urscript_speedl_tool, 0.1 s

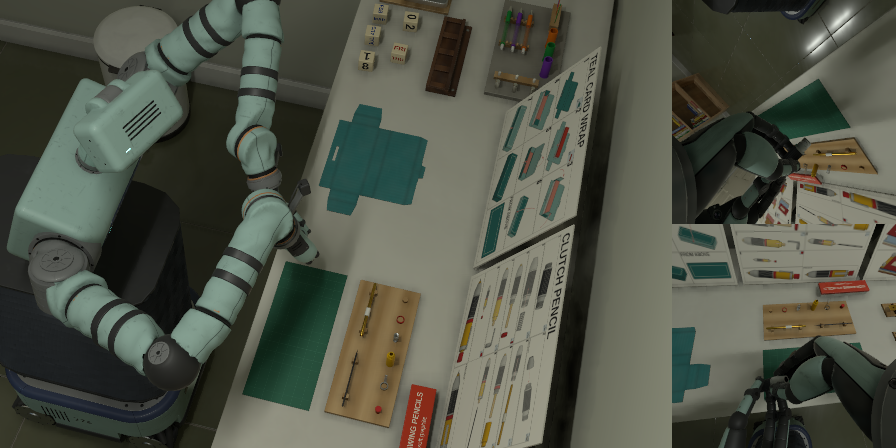R -24 1605 982, -3 74 67, 56 57 -60, 7, tips 11 28 105, 16 49 106, 3 48 105. L -30 1626 1005, 83 43 -37, 56 -64 52, 10, tips 12 -27 105, 18 -50 105, 4 -50 105. Base. Camera 1777, 2 84 54, 100 -2 0

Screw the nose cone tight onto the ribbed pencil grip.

speedl(in_tool([0.000, 0.000, 0.000, 0.00, 0.00, 0.00]), a=5) # right
rq_move(255) # right
set_thumb([-0.020, -0.102, 0.049]) # right
set_index([0.006, 0.077, 0.036]) # right
set_middle([-0.006, 0.041, 0.019]) # right
speedl(in_tool([0.000, 0.000, 0.000, 0.00, 0.00, 0.00]), a=5) # left
rq_move(255) # left
set_thumb([0.000, 0.000, 0.000]) # left
set_index([0.000, 0.000, 0.000]) # left
set_middle([0.000, 0.000, 0.000]) # left
set_base([0.000, 0.000, 0.00])
